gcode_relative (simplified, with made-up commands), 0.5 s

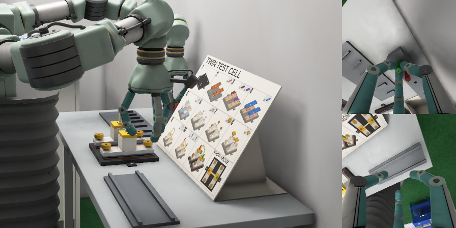R 361 -410 171, 1 0 -100, -86 -52 0, 55, tips 0 -36 146, 31 18 147, -31 17 147. L 634 205 73, 0 0 -100, 100 -10 0, 9, tips 0 12 146, 11 -7 146, -11 -6 146. Base. Camera 10 -1537 535, 32 91 -27, 95 -32 4

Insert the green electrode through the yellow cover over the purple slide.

T1 G91 G1 X0.0 Y0.0 Z0.0 A0.0 B0.0 C0.0 S55.2
T2 G91 G1 X-25.0 Y-26.1 Z59.9 A-0.2 B0.4 C2.0 S0.0
